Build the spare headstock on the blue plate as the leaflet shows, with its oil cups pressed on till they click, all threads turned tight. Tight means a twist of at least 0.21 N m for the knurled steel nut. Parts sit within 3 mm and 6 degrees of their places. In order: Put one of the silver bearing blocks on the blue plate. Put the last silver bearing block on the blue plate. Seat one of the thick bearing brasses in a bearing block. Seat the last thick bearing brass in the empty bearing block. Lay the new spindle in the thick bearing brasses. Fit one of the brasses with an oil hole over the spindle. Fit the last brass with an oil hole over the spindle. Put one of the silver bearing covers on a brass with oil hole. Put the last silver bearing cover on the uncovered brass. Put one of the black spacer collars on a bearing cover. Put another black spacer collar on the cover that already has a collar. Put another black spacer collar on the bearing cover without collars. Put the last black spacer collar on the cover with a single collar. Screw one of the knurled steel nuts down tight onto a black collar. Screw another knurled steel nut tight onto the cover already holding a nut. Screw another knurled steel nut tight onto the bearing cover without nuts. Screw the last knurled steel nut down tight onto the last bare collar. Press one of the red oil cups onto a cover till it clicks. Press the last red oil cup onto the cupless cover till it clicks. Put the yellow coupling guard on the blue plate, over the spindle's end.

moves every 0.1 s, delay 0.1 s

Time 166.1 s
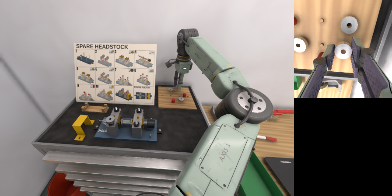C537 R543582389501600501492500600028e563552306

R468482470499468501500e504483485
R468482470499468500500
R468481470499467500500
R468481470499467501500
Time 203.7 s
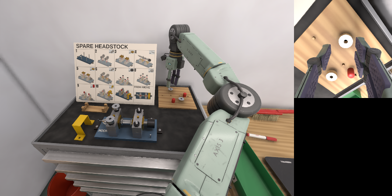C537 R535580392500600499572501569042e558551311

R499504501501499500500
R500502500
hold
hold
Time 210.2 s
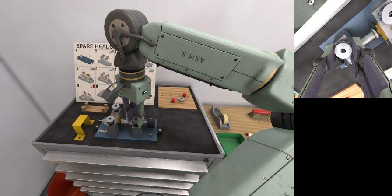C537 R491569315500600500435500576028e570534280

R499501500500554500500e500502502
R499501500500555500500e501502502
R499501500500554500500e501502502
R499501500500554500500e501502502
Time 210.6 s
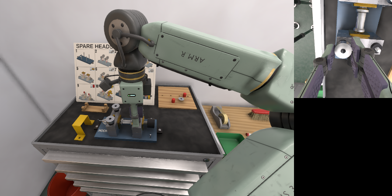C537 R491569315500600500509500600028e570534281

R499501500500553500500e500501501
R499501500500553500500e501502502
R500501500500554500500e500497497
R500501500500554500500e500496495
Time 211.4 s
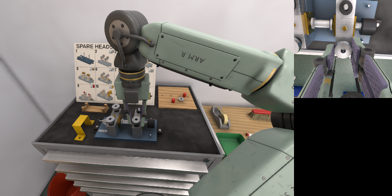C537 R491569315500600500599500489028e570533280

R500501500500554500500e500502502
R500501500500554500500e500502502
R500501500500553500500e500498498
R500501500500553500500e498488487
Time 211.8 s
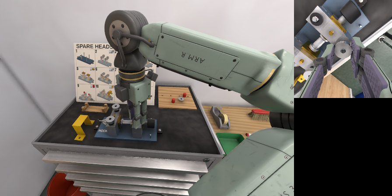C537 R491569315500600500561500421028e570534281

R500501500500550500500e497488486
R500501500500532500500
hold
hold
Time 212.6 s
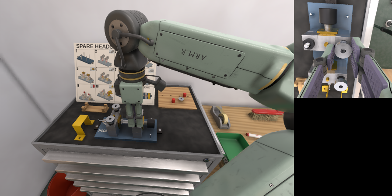C537 R491569315500600500498500400028e570530276

hold
R500499500500487500500e502510512
R500498500500465500500
R500499500500449500500
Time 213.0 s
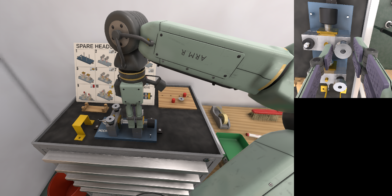C537 R491569315500600500500500400035e570531278

R500500500500445500500
R500500500500444500500e498523526
R500500500500444499500e498508511
R500500500500445499500e499500502
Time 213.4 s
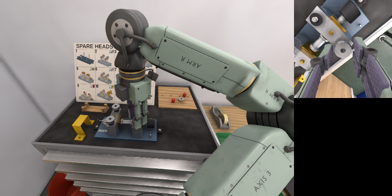C537 R491569315499600500575500434035e571544291

R500500500500444500500e500499499
R500500500500443500500e500500500
R500500500500444500500e500500500
R500500500500443500500e500500500
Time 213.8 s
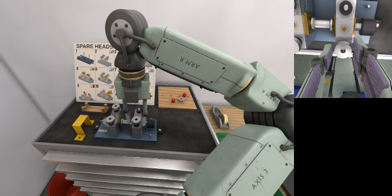C537 R491569315500600500600500510035e570544292

R500500500500443500500e500500500
R500500500500444500500e500500500
R500500499500444500500e500501500
R500500500500444500500e500501500
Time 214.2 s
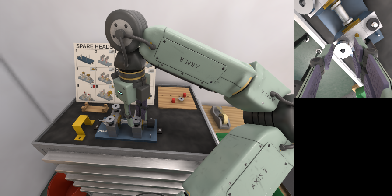C537 R491569315500600500559500581035e570544292

R500500500500443500500e500500500
R500500500500444500500e500500500
R500500500500444500500e499500501
R500500500500444500500e500501501
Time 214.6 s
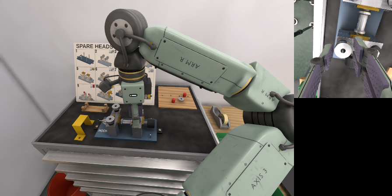C537 R491569315500600500480500598035e570544292

R500500500500444500500e500500500
R500500500500443500500e500500500
R500500500500443500500e500500500
R500500500500445500500e500500500
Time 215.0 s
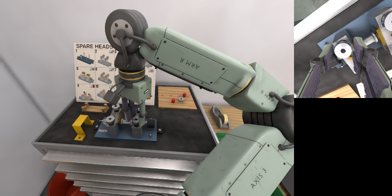C537 R491569315500600500413500550035e570544292

R500500500500444500500e500500500
R500500500500443499500e499500501
R500500500500443499500e499502503
R500500501500444500500e498508509
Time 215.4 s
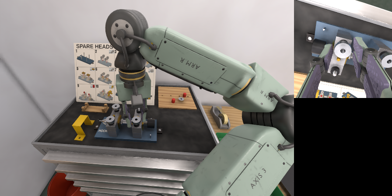C537 R491569315500600500405500470035e570545292

R500500501500443500500e497514515
R500501500500456500483
R500501500500478500500
R500500500
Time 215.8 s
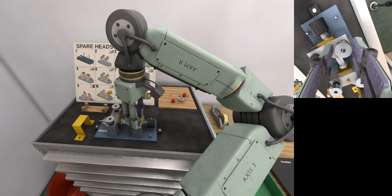C537 R491569315500600500452500412035e569550298

hold
hold
hold
R500499500500513499500e503488489
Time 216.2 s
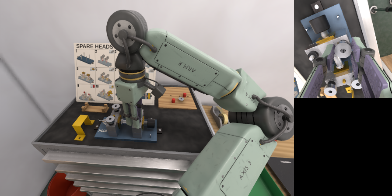C537 R491569315499600500457500410028e569551299

R500499500500535499500
R501499500500551500500e506466464
R501499500500555500500
R500500499500556500500
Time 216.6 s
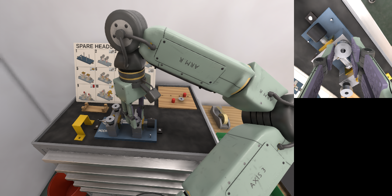C537 R491569315500600500423500437028e571543290

R500499499500556500500e499482480
R500499499500556500500e499494494
R500499499500557500500e500499500
R500499499500556500500e500499500
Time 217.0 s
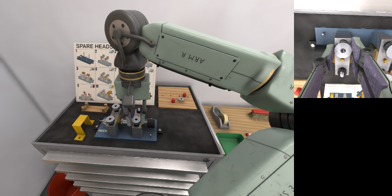C537 R491569315500600500401500515028e571534281

R500499499500556500500e500500500
R500499499500556500500e499499499
R499499499500556500500e499499499
R499499499500556500500e500499500
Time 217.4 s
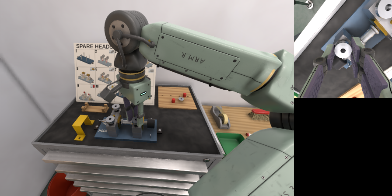C537 R491569315500600500445500583028e571534280

R499500500500556500500e500499500
R499500500500557500500e500499499
R499500500500556500500e501504504
R499499500500555500500e501505505
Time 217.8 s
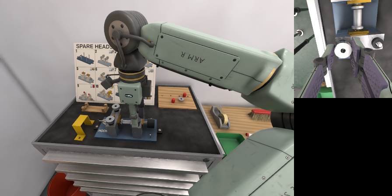C537 R491569315500600500525500597028e570533280

R499499500500556500500e500501502
R499499500501557500500e500500500
R499499500501556500500e500499500
R499499501500556500500e500499500
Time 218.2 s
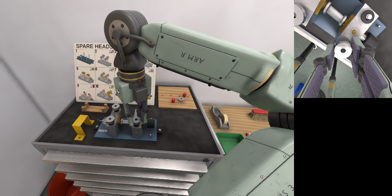C537 R491569315500600500589500547028e570534281

R500499501500556500500e500499499
R500499501501557500500e500499499
R500499501501557500500e500499499
R500499501500556500500e500499499
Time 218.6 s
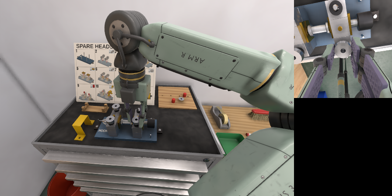C537 R491569315500600500594500465028e571534281

R500499501500556500500e499499499
R500499500500556500500e498491490
R500499500500556500500e498488487
R500500500500544500500e497488487
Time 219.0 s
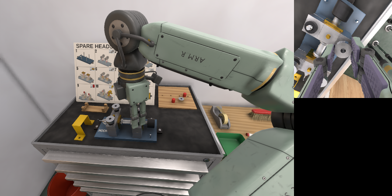C537 R491569315500600500538500407028e570532279

R500499500500522500500
hold
hold
hold
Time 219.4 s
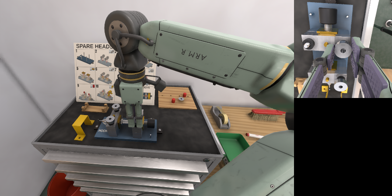C537 R491569315500600500498500400028e569529275

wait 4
R500498500500500500510
R500498500500500500507
hold
hold
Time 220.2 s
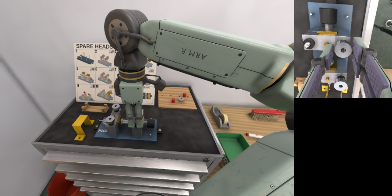C537 R491569315500600500498500400035e569529275

R500501500500487500500
R500501500500465500500e505523526
R500500500500449500500
R500500500500444500500e500536540
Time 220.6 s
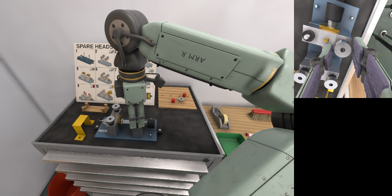C537 R491569315500600500531500405035e570533280

R500500500500444499500e498526530
R500501500500444499500e498511513
R500500500500444500500e499502503
R500500499500444500500e500500500
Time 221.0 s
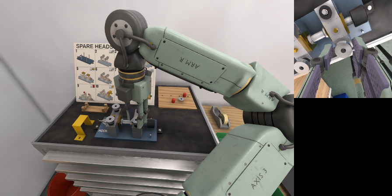C537 R491569315500600500591500459035e570544292

R500500500500443500500e500499500
R500500500500444500500e500500500
R500500500500443500500e500500500
R500500500500444500500e500500500
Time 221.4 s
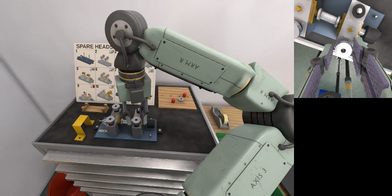C537 R491569315500600500592500540035e570544292

R500500500500443500500e500500500
R500500500500444500500e500501500
R500500500500445500500e500501500
R500500500500443500500e500500500
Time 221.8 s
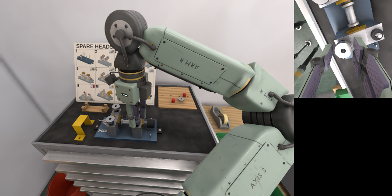C537 R491569315500600500531500595035e570544292

R500500500500443500500e500500500
R500500500500443500500e500500500
R500500500500444500500e500500500
R500500500500444500500e500500500
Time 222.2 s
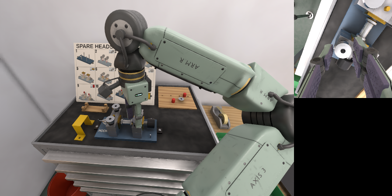C537 R491569315500600500451500587035e570545292

R500500500500443500500e500499499
R500500500500444500500e500496496
R500500500500444500500e499496497
R501500500500444500500e500499499
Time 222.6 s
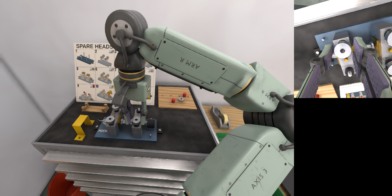C537 R491569315500600500402500522035e570544292

R501500500500443500500e500500500
R500500500500443500500e499501502
R500500500500444499500e496512514
R500500500500444500500e496516517
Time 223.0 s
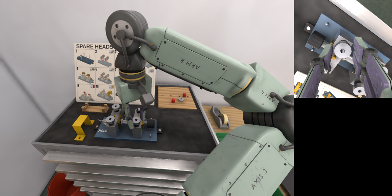C537 R491569315500600500418500443035e571544292

R500500501500455500500e496514515
R500500500500479500500
hold
hold
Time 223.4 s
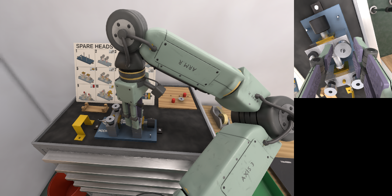C537 R491569315500600500457500410035e569550298

R500500500500500500483
hold
hold
hold
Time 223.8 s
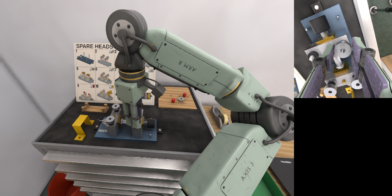C537 R491569315500600500457500410028e569550298

hold
hold
R500500500500513500500
R500500499500535500500e504476476
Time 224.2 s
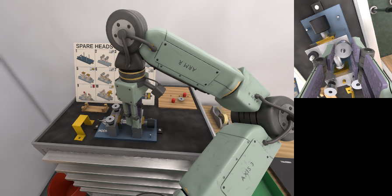C537 R491569315500600500456500410028e569550298

R500500499500551500500
R500500499500555500500e502463461
R500500499500557500500e499467465
R500500499500556500500e498487486
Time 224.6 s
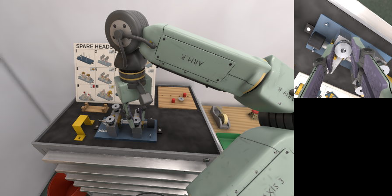C537 R491569315500600500407500463028e571538285

R500500499500557500500e499499499
R499500499500556500500e499501502
R499500499500556500500e499499501
R499500500500555500500e500499500
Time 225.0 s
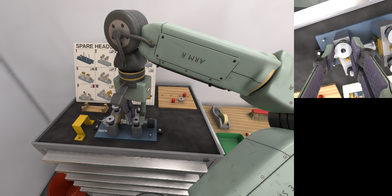C537 R491569315500600501410500544028e571534281

R499500500500557500500e500499500
R499500500500556500500e500500500
R499500500500557501500e500500499
R499500500500557501500e500500499
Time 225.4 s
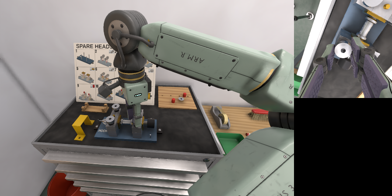C537 R491569315501600500472500596028e570534281

R499500500500557500500e500499500
R499500500500557500500e500500500
R499500500500557500500e500500500
R499500500500557500500e500499499
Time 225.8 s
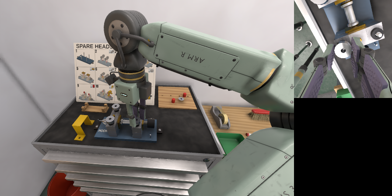C537 R491569315500600500543500590028e570534281

R499500500500556500500e500499499
R500500500500556500500e500500500
R500500500501557500500e500500500
R500500500501556500500e500501501
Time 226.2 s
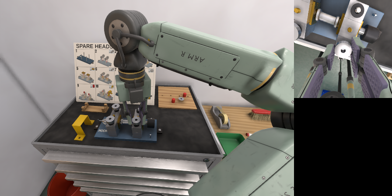C537 R491569315500600500598500518028e570533280

R500500500500557500500e500503504
R500500500500556500500e500503504
R500500500500557500500e500501501
R500500500500557500500e500498498
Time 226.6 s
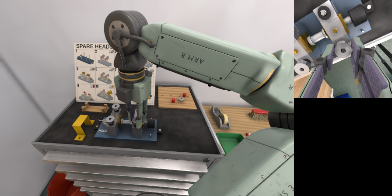C537 R491569315500600500579500439028e570534281

R500500500500557500500e499495495
R500500500500556500500e498488486
R500500500500544500500e498489487
R500500500500522500500
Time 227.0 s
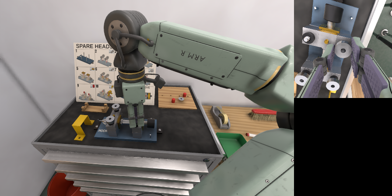C537 R491569315500600500509500400028e570531278

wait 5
R500501500
hold
hold
R500501500500500500510
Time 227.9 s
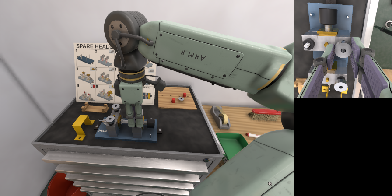C537 R491569315500600500498500400028e570530277

R500501500500500500507
hold
hold
R500500500500487500500
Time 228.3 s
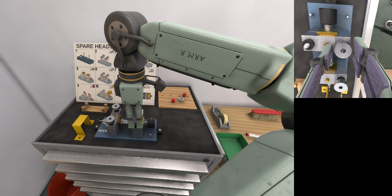C537 R491569315500600500498500400035e570530277

R500500500500465500500e504523525
R500500500500450500500
R499500500500445500500
R499500500500444500500e498522525
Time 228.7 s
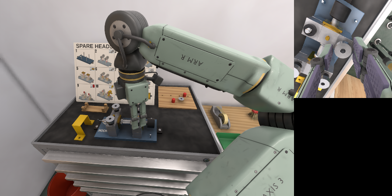C537 R491569315500600500550500414035e571538285

R500500500500444500500e499509510
R500500500500444500500e500501502
R500500499500444499500e500499500
R500501500500444499500e499499500
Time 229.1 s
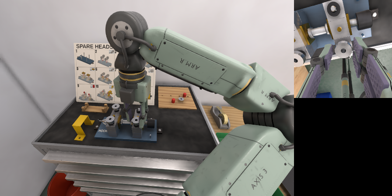C537 R491569315500600500598500480035e571544292

R500500500500445500500e500500500
R500500500500444500500e500500500
R500500499500443500500e500500500
R500500500500444500500e500500500
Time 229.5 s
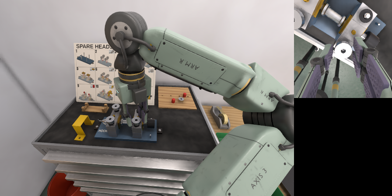C537 R491570315500600500581500558035e570544292

R500500500500443500500e500500500
R500500500500443500500e499500500
R500500500499443500500e500500500
R500500500499444500500e500500500
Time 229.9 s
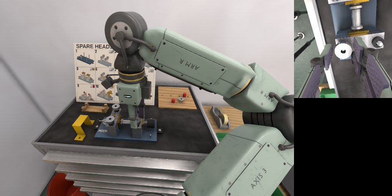C537 R491569315500600500510500599035e570544292

R500500500500444500500e500500500
R500500500500444500500e501501500
R500500500500443500500e500500500
R500500500500444500500e500500500
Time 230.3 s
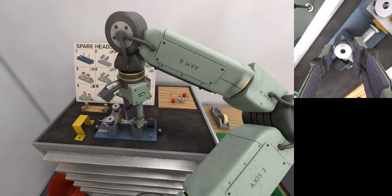C537 R491569315500600500433500575035e570545292

R501500500500444500500e500500500
R501500500500444500500e500500500
R500500500500443500500e500500500
R500500500500444500500e500500500
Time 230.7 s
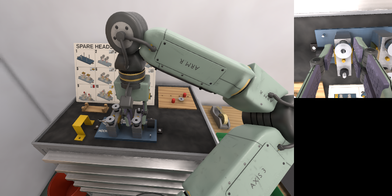C537 R491570315500600500400500501035e571545292

R500500500500444500500e499502502
R500500500500443500500e498508509
R499500501500444500500e496513515
R500500501500457500500
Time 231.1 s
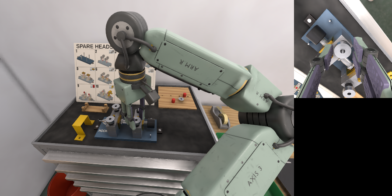C537 R491569315500600500433500426035e570547294

R500500500500479500500
hold
hold
R500500500500500500483
